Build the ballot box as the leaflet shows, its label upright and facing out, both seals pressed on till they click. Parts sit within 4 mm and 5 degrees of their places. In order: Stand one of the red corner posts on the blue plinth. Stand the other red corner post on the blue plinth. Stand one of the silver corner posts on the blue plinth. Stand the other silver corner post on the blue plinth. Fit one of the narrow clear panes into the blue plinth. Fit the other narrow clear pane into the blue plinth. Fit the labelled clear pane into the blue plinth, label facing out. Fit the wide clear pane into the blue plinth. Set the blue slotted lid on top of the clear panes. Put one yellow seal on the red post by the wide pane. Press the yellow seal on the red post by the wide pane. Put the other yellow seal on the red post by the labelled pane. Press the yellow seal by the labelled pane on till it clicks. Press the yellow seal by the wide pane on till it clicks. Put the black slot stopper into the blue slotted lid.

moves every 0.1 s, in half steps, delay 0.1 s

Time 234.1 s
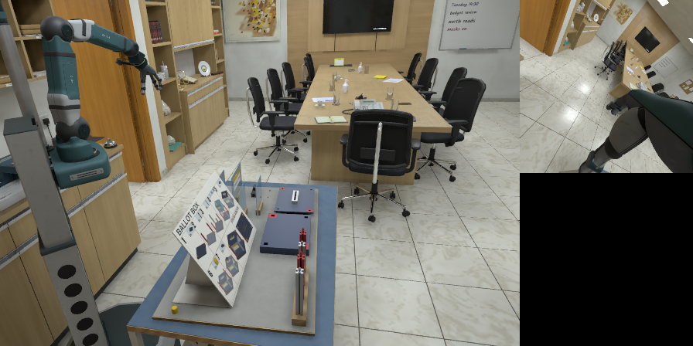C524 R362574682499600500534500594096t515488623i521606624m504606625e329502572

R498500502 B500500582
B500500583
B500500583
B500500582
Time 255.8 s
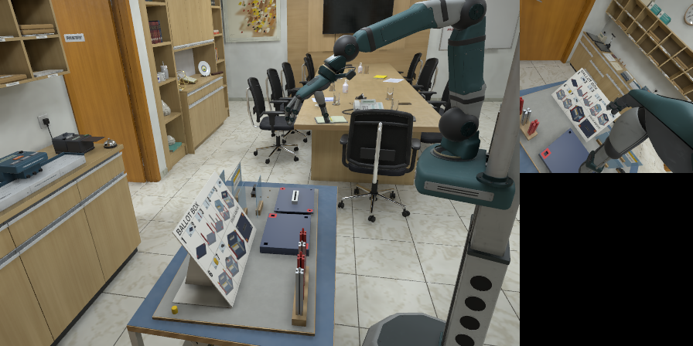C524 R538574515500600499400500495096t515488623i521606624m504606625e653502526

B501499491
hold
R501498498
hold
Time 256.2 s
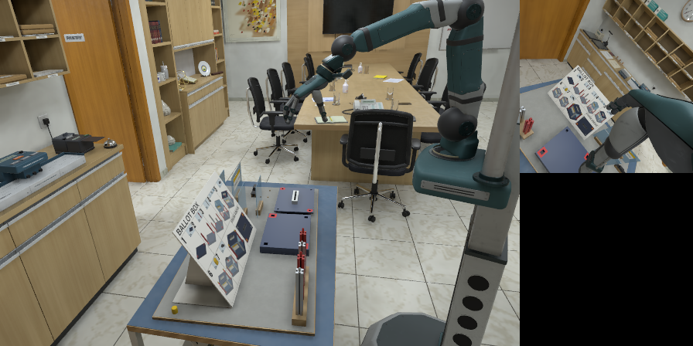C524 R538574519500600499400500497096t515488623i521606624m504606625e653502527

hold
hold
hold
hold
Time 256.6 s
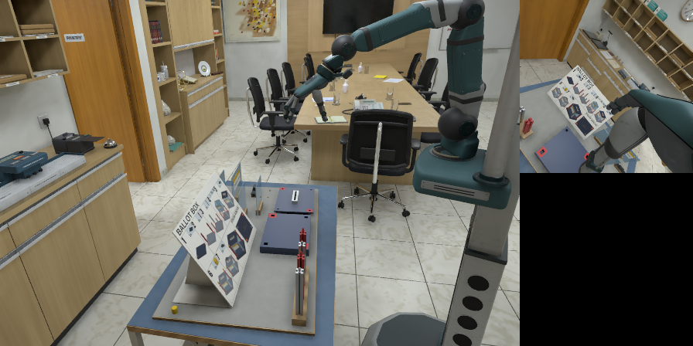C524 R538574519500600499400500498096t515488623i521606624m504606625e653502527

B500500500 E508503
E532513
E565527
E595540
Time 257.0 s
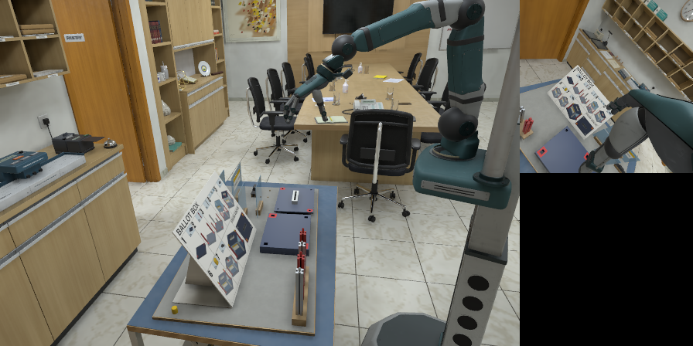C524 R538574519500600499400500498096t515488623i521606624m504606625e653502527

E612547
E610546
E589537
E555523
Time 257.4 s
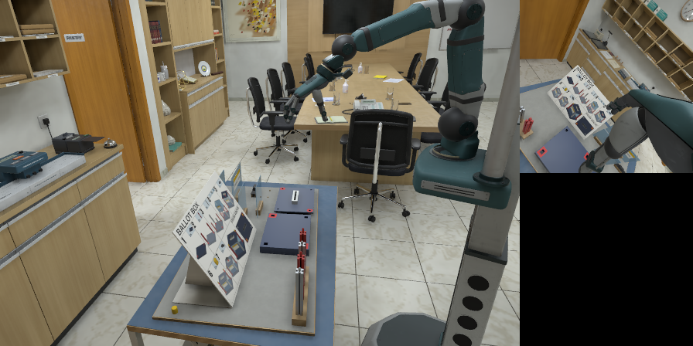C524 R538574519500600499400500498096t515488623i521606624m504606625e653502527

hold
hold
hold
hold
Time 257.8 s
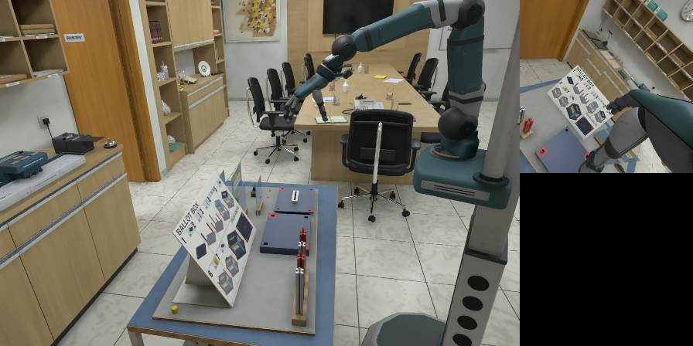C524 R538574519500600499400500498096t515488623i521606624m504606625e653502527

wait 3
Ri499500500m500491500
Ri497500500m500470494
Ri495500500m501447474
Ri495500500m502450453
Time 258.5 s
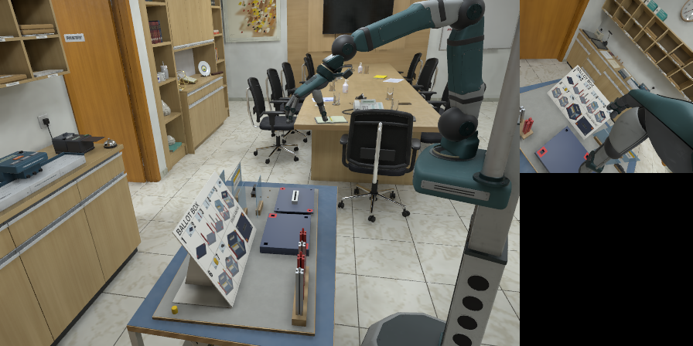C524 R538574519500600499400500498092t515488623i519606624m504584622e653502527

Rm501471457
hold
hold
hold
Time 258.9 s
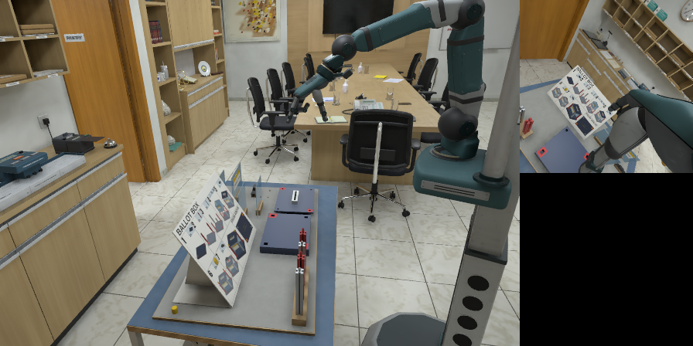C524 R538574519500600499400500498072t515488623i515605624m506544575e653502527

R491520489498502501500t500505502i500490502
R482544477494504500500t500511502i500483502
R470568465490506502500t500512501i500484501
R466584455488508503500t500511500i500489500
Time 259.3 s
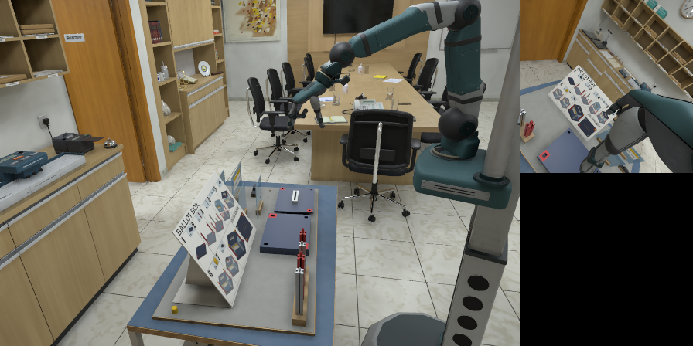C524 R535580516500600496400500500059t515494624i515592626m506544575e650502527

R471592449486508503500i500490500
R476594447486508503500i500489500
R481596447486508503500t500503498i500490500
R487598447486508502500t500509500i500495500
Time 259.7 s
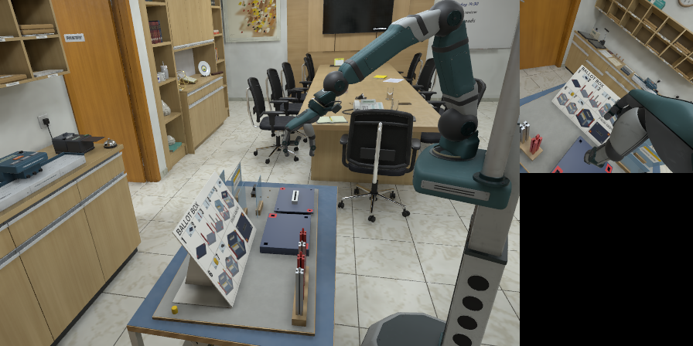C524 R529600505498599486400499505043t515504625i515579626m506544574e637505525

R493598447486508502500t500512500i500497500
R499598446484508502500t500511500
R508598445484508502500t500501500i500495500
R512596450484508502500t500513498i501483496m501500498
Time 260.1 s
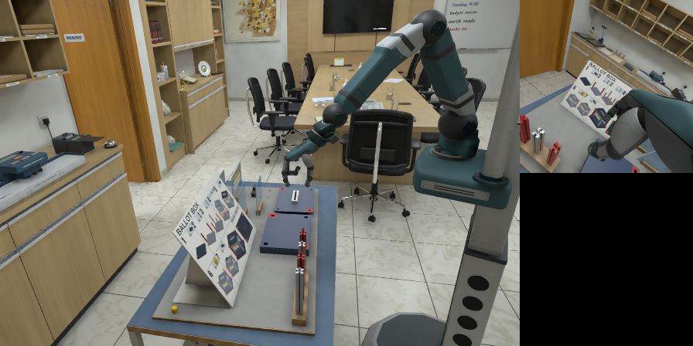C524 R528621494496597476401499511029t515516625i515575626m506544574e624511520

R516594455486506502500t500504500i499500500m501500500
R515586463487506501500t500503500i500501500
R512568476i500509501m500500501
R506546489496502500500i500504500
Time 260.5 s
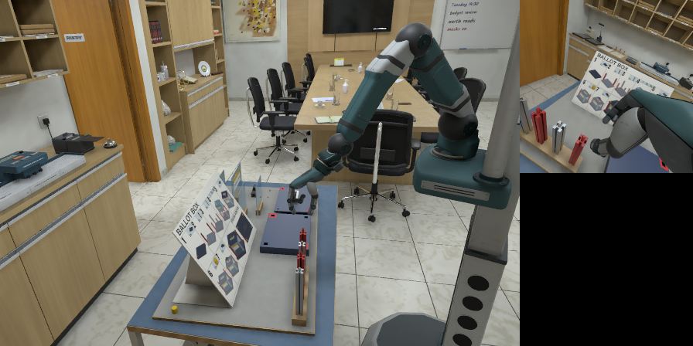C524 R530640485495594467401500516022t515520624i515570625m507544574e613519514

R503524497
hold
hold
hold
hold
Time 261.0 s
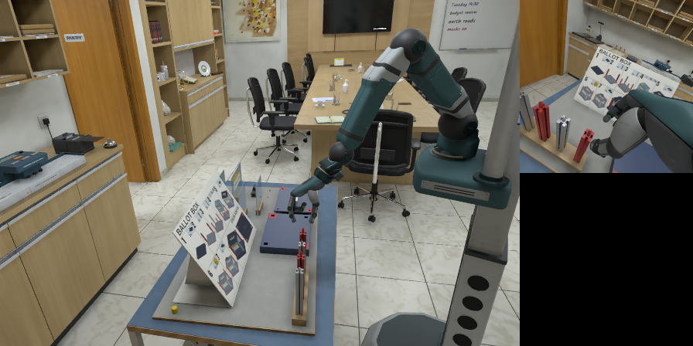C524 R531645484494594466401500516024t515520624i515574625m507544574e609522513

R498512496
R497526493
R495536489498500501500
R495538489
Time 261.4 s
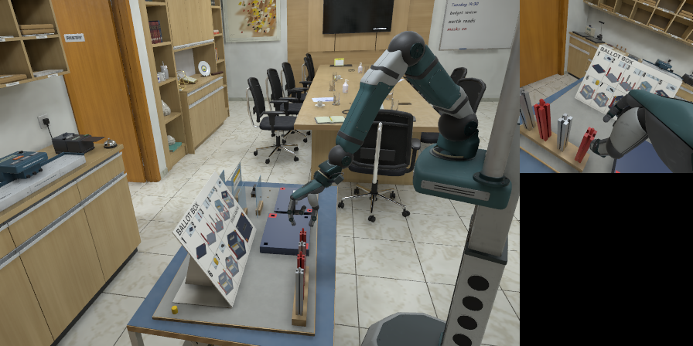C524 R530648482495594466401500516024t515520624i515574625m507544574e607524512

R497538488498500501500
R497538488498500501500
R498532490498500501500
R498522494
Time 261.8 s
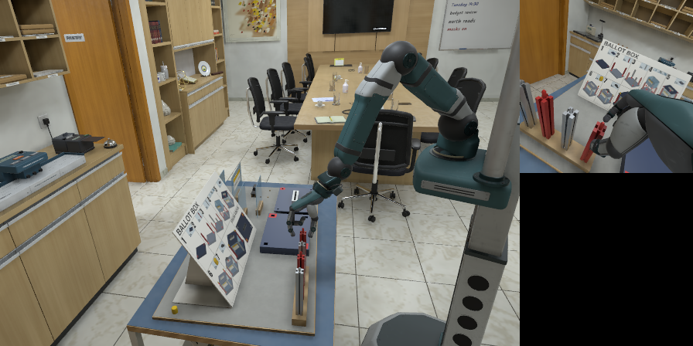C524 R530657480494593464401500516024t515520624i515574625m507544574e602530509

R499510498
R500504500
hold
hold
hold
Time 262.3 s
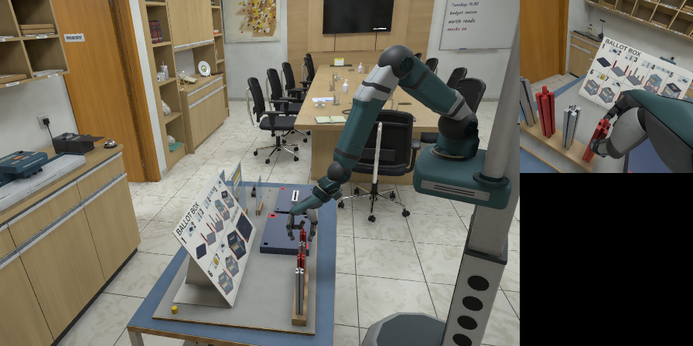C524 R529659479494593464401500516024t515520624i515574625m507544574e600533509

Rt500506500i500496500
hold
Ri500496500
Rt500505500i500496500
Ri500496500
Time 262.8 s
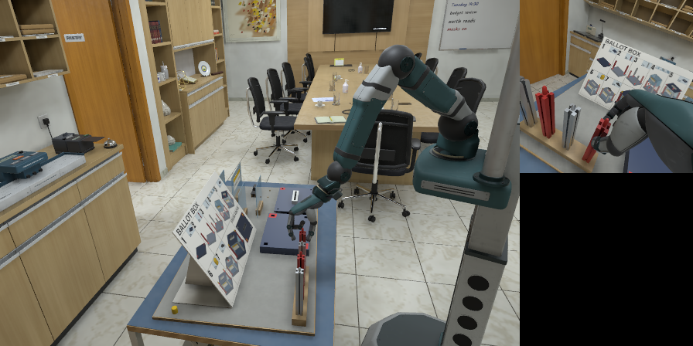C524 R529659479494593464401500516017t515525624i515570625m507544574e600533509

Rt500504500i500496500
Rt500504500i500496500
Rt500504500i500496500
Rt500504500i500496500
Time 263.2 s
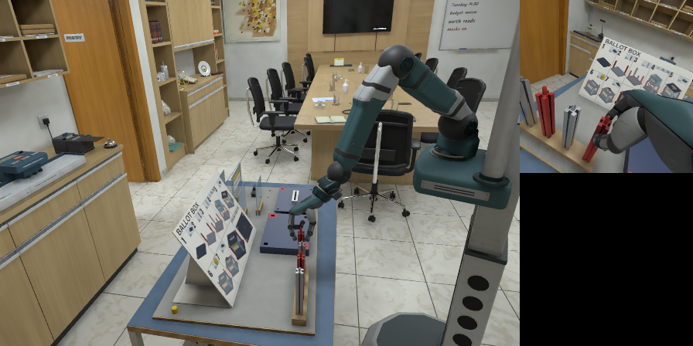C524 R529659479494593464401500516010t516530624i516566625m507544574e600533509

Rt499504500i500496500
Rt500504499i500497499
Rt501510497i502490497m500500497
Rt502517494i503484494
Ri503483494m500500497
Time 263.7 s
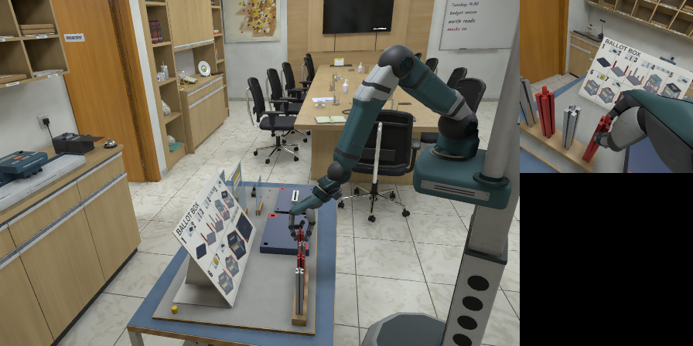C524 R529659479494593464401500516006t515532625i516563625m507544574e600533509

R500492500t501518494i502482494m500500497
R500476500t501517494m500500497
R500462500m500500497
R502454499m500500497
